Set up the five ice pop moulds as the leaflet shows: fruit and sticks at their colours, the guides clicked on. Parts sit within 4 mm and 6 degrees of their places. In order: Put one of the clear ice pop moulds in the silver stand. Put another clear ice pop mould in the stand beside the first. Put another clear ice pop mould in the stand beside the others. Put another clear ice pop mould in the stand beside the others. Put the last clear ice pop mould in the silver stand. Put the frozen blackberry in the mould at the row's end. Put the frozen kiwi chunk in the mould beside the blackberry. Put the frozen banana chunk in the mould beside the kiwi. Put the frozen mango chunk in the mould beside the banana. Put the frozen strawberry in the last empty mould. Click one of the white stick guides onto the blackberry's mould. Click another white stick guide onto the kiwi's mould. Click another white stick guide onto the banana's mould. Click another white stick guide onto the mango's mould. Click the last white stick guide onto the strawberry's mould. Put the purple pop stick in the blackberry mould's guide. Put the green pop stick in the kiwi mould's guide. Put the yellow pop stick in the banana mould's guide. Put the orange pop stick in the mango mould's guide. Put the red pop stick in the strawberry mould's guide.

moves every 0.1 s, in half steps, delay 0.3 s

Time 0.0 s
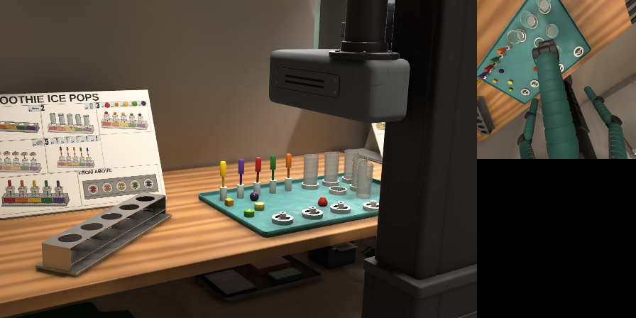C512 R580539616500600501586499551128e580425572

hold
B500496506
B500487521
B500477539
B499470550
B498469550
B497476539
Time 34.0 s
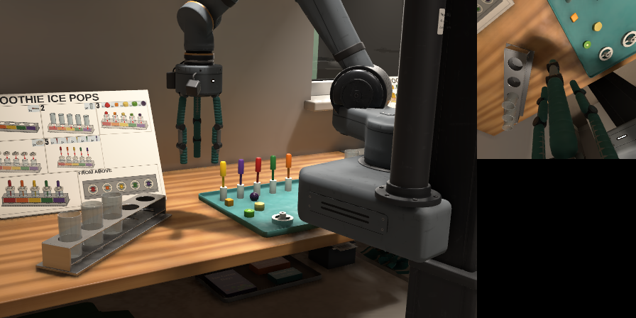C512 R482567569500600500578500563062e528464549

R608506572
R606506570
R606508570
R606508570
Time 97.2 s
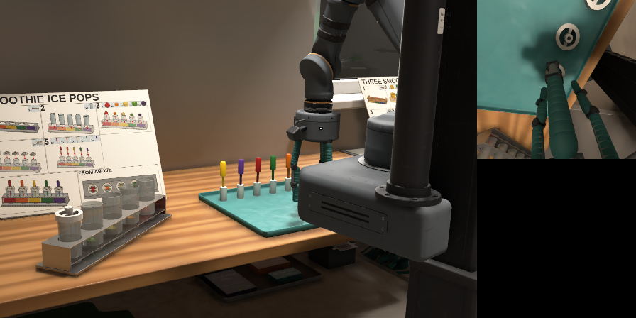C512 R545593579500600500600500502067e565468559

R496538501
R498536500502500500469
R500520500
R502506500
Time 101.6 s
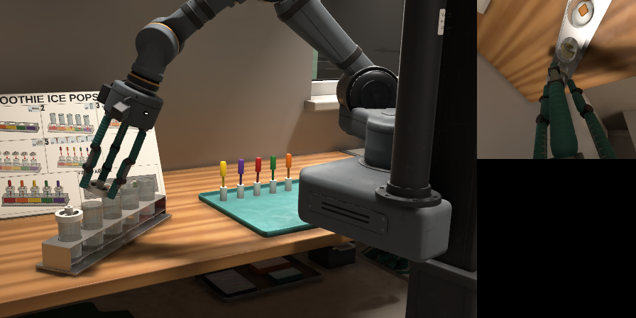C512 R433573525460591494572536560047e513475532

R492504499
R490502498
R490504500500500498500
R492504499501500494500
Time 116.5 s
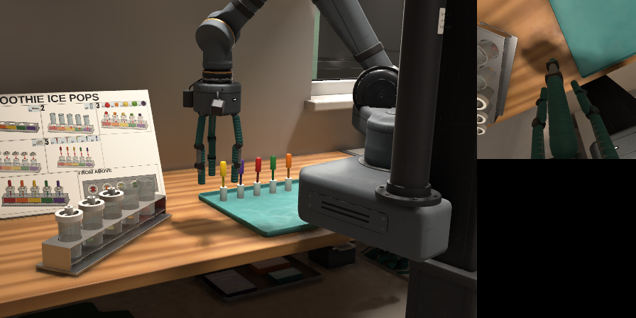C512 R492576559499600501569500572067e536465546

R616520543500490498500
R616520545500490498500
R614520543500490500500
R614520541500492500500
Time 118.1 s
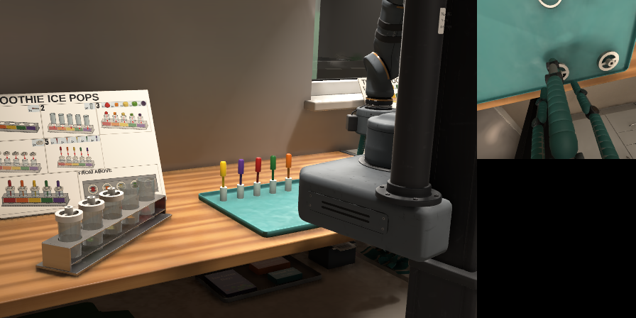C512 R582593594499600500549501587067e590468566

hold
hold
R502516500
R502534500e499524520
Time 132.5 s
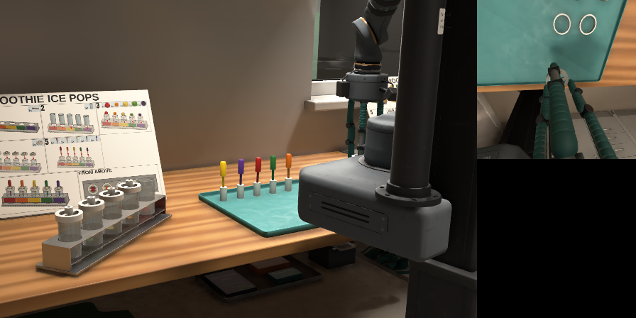C512 R574573602501600501527499596047e585462559

R373496475500488500500
R375494477498488500500e432512505
R375494477498488502500
R375496477498488502500
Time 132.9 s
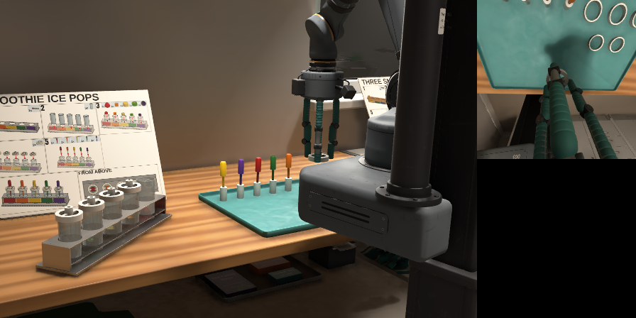C512 R546572597501600501519499598047e570461558

R373496477498490502500
R373496477497490505500
R373494475489488508500
R375494475481490511500
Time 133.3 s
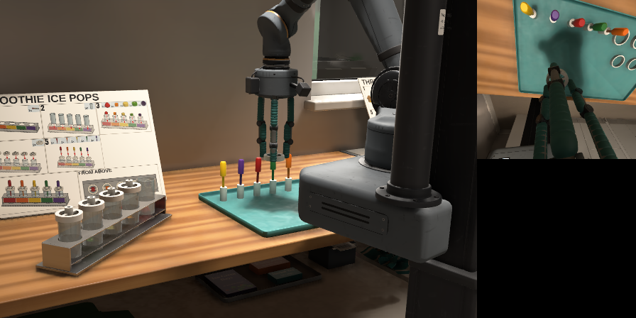C512 R519570591501600499510501599047e554464559

R373494475476490514500
R372494473472490516500
R372494473472492516500
R375496475474494516500
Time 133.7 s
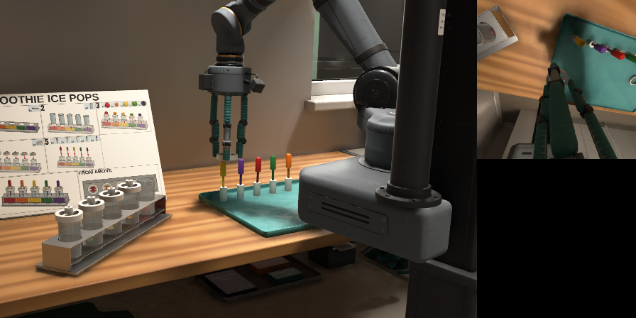C512 R491569586498600491502509600047e535470562

R381502478480494513500
R396506482484494513500
R425514485
R457518495497500507500
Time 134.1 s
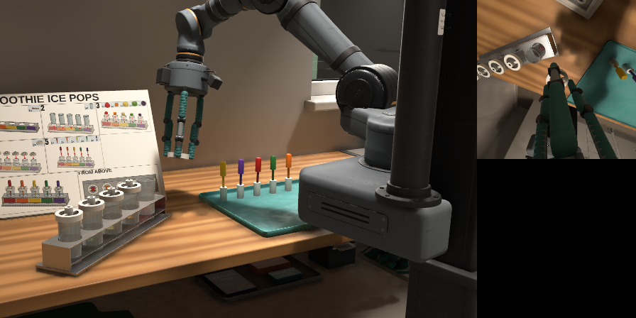C512 R467568580490596472495527596047e516482568

R484510499
R497502505
hold
hold
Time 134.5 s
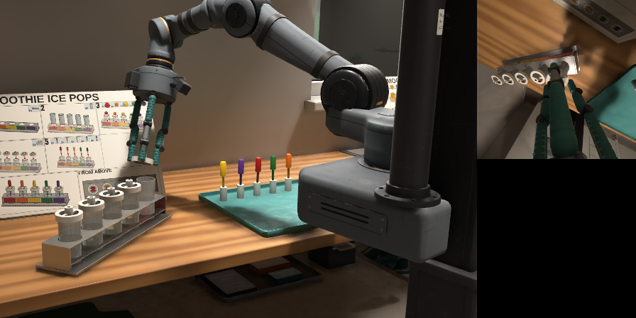C512 R447570575486592462490537592047e504493570

R513512494500502498500
R524522486
R524522488500502500500
R517518493
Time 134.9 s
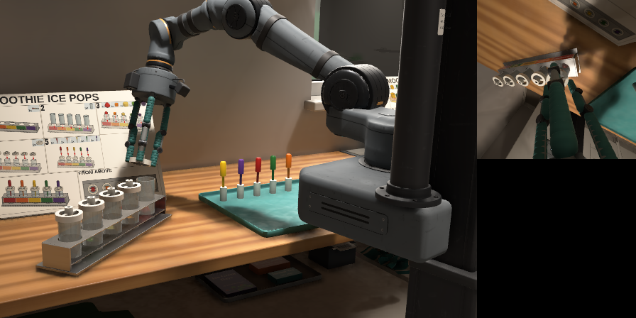C512 R446571576485591462489536592047e504493570

R507516495
R499512494
R497506492
R496502490
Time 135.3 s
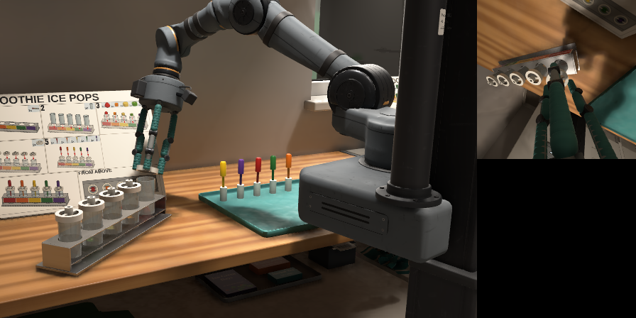C512 R450575574484591462491537593047e508491570

R497502492502500498500
R497504494506500497500e500500490
R499504494515500494500
R501504494526500488500
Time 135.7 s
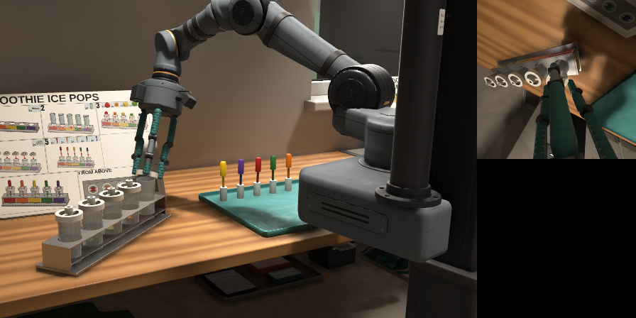C512 R450577572485591462491537593047e507491569

R499504492532500487500
R497504494534500485500
R498502498534500485500
R498502498530498487500
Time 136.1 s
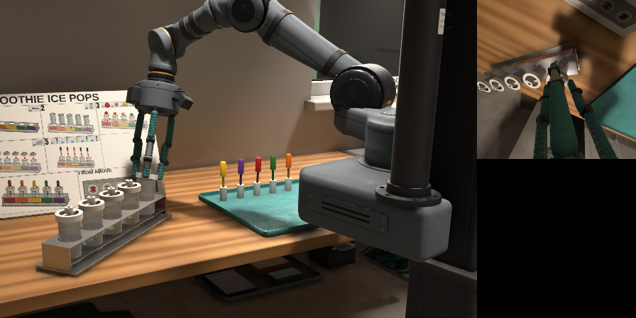C512 R450578571489596473493527596047e506489564

R502504498519498493500
R502508502508500497500
hold
hold
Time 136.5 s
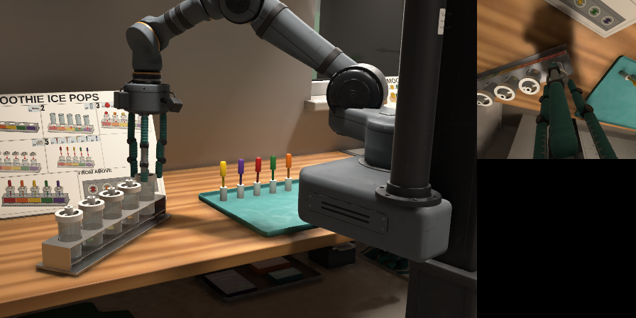C512 R449578570498600494494506600047e502485553

hold
R502502502
R505494503498500498500
R503484504486500504500
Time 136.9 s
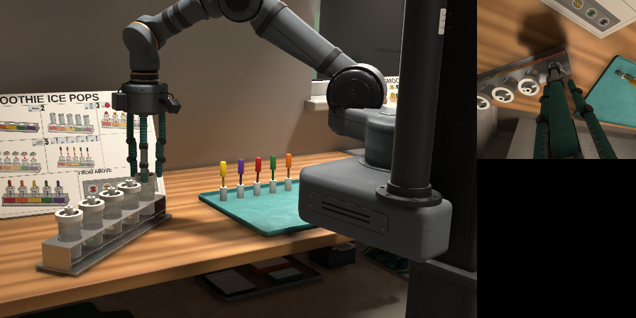C512 R449578570499600500494500600047e502485552

R501478506471500511500
R495476517464500516500
R490480526467500519500
R492486524479502534500
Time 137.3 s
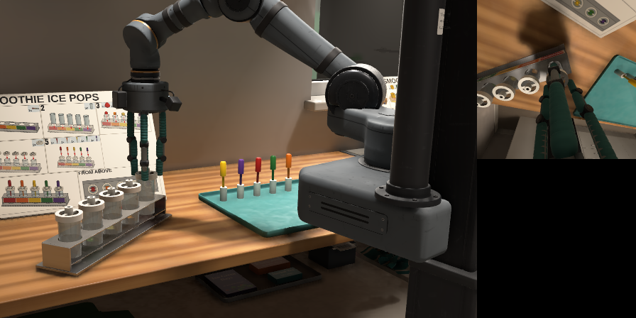C512 R449577570499600498494502600047e502484553

R496490515491506546500
R503488508499506535500
hold
R498502500
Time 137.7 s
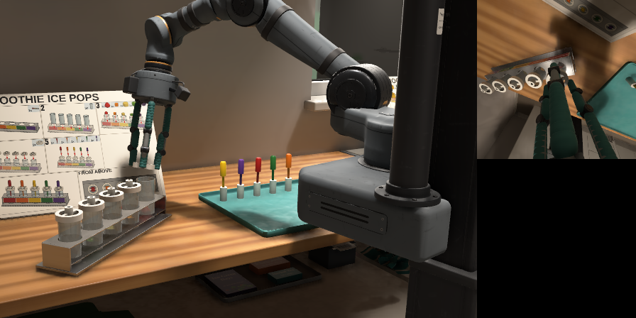C512 R447573574483595475491524597047e509486564

hold
hold
hold
hold
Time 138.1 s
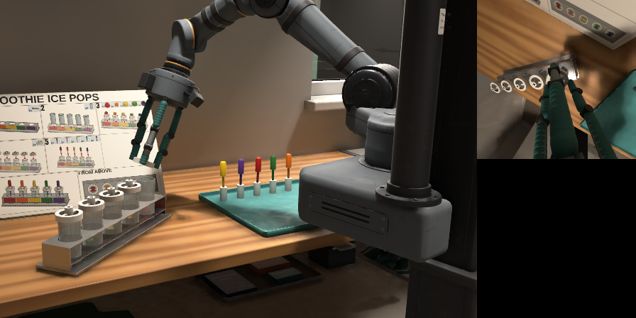C512 R448571575468591475490523597047e518482565

R500500500
hold
hold
hold
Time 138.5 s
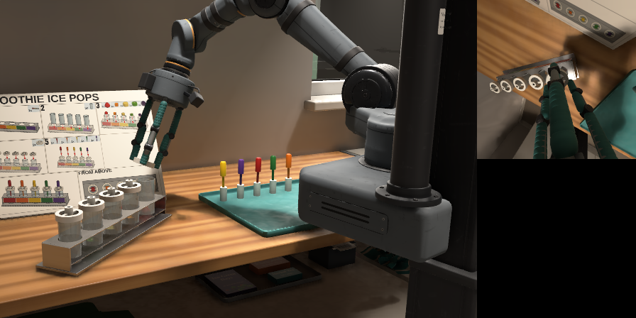C512 R448571575469592475490523597047e518482565

R511510490500494502500
R520520483503488504500
R518522485
R513520490
R503516493
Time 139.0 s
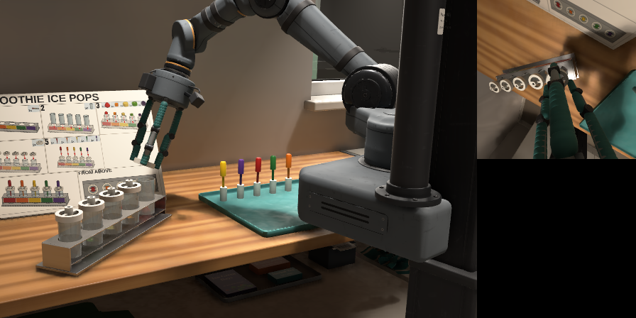C512 R449572575469591474488523597047e518482565

R497510494
R495506495
R493502493502500500500
R493502493
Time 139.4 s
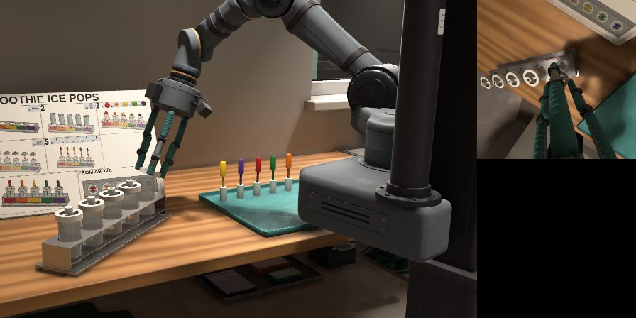C512 R452576572468591474485522596047e520482565

R493504495505500495500
R495504497510500486500
R495504497517500477500
R495504497522498472500
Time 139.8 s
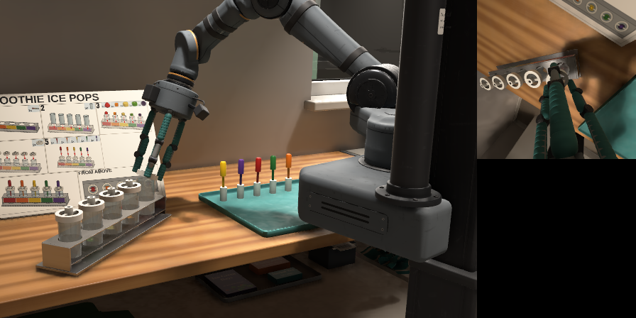C512 R450577571469592475485521596047e519483564

R495504497524498470500
R498504498524500470500
R500506498522500472500
R500508500515500481500
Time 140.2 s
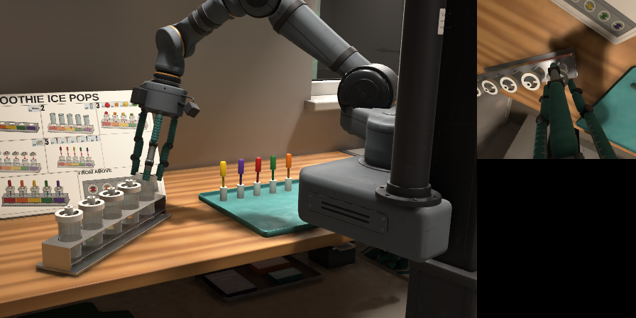C512 R449578570482597485486513598047e511482559

hold
hold
R506510499
hold
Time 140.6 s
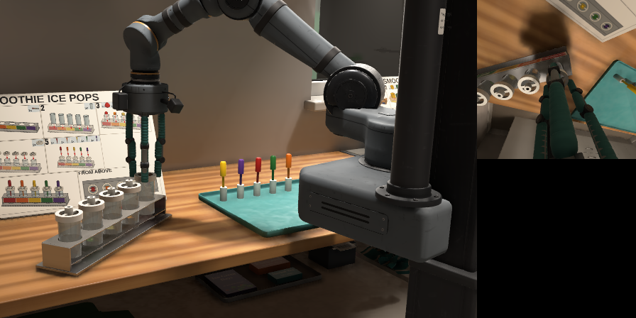C512 R448578570499600500488500599047e501484552

hold
hold
R502502500
R504494499496500501500
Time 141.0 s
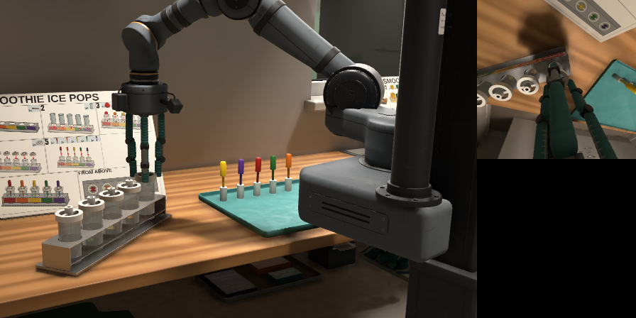C512 R449578570499600501487499599047e501483551

R504486501489500510500
R505478505481500523500
R500476514476502530500
R495480521474502530500
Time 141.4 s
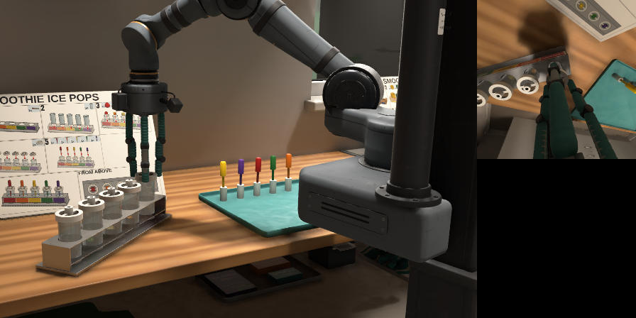C512 R449578570499600500488500599047e501483552

R491484522474500530500
R491488520478500528500
R496492513487500518500
hold
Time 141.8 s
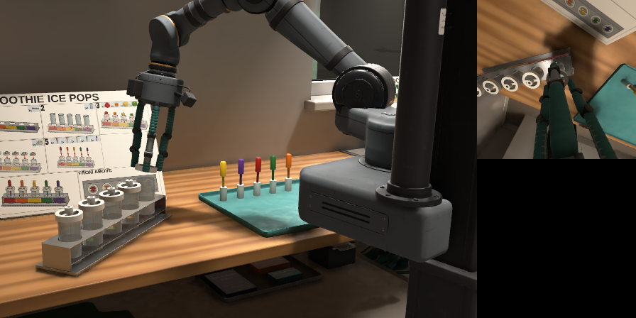C512 R449573572481597485487513598047e512481559

hold
hold
hold
hold
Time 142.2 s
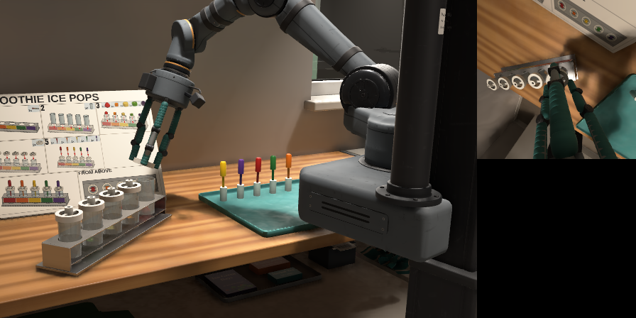C512 R448571575469591474484522596047e517482565

hold
R498500500
hold
hold
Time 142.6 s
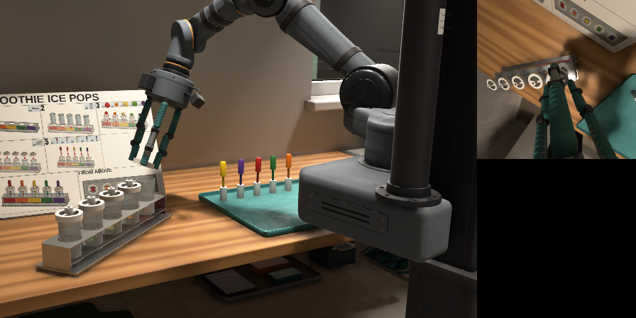C512 R448572575469592475484521596047e517482565

hold
R511512494e512506500
R520522489
R520522487500498502500
R511518490
R503514493
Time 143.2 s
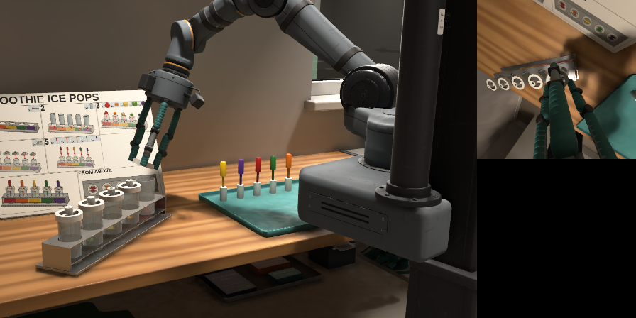C512 R448572575469592475484521596047e518482565

R497510496
R495506495
R493504493
R493504493502500498500
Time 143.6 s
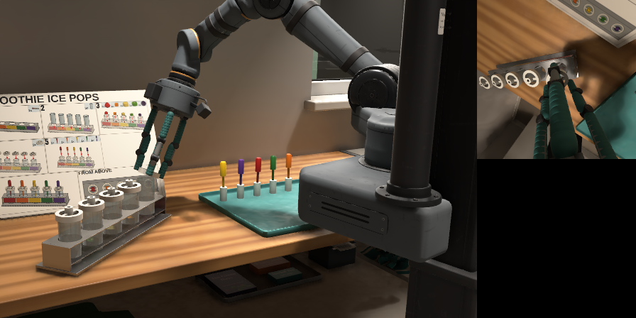C512 R451577572468591474483521596047e520483565

R493504495503500493500
R495504497510500486500
R497504496517500479500
R495504495522500472500
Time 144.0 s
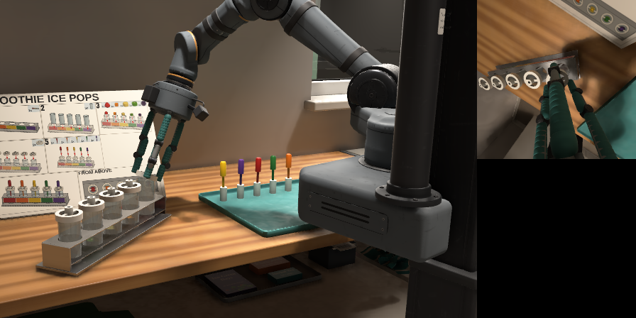C512 R450578571469591475483521596047e518483564

R495504497524500470500
R496504499524500470500
R498502500524500474500
R500502500516500483500
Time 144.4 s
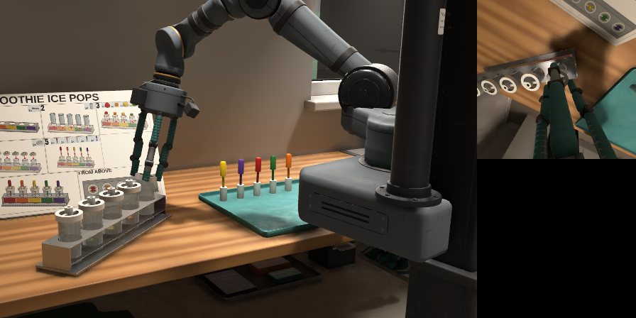C512 R449579570480596482485515598047e511483559

R502502500
hold
hold
hold
